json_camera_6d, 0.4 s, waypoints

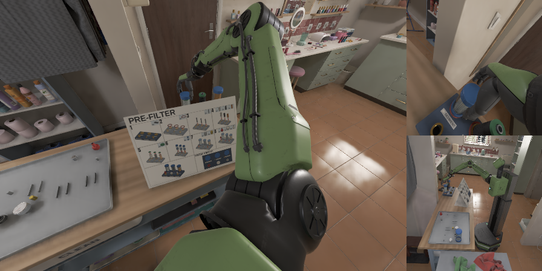R -97 -224 739, -11 69 72, -70 -57 44, 77, tips 14 1 124, 24 93 125, 6 93 125, -10 40 66. Base. Head -49 48. Camera 566, 0 -66 -75
{"arm": {"position": [-0.097, -0.224, 0.739], "rotation": [-0.710, 0.455, -0.537, -0.696, -0.568, 0.439], "gripper": 0.077, "thumb": [0.014, 0.001, 0.124], "index": [0.024, 0.093, 0.125], "middle": [0.006, 0.093, 0.125], "ring": [-0.010, 0.040, 0.066]}, "base": [0.000, 0.000, 0.000], "head": [-0.850, 0.845]}

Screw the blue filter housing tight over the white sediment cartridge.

{"arm": {"position": [-0.096, -0.224, 0.737], "rotation": [-0.596, 0.599, -0.536, -0.803, -0.447, 0.393], "gripper": 0.078, "thumb": [0.015, 0.001, 0.124], "index": [0.024, 0.093, 0.125], "middle": [0.006, 0.093, 0.125], "ring": [-0.010, 0.041, 0.066]}, "base": [0.000, 0.000, 0.000], "head": [-0.849, 0.845]}
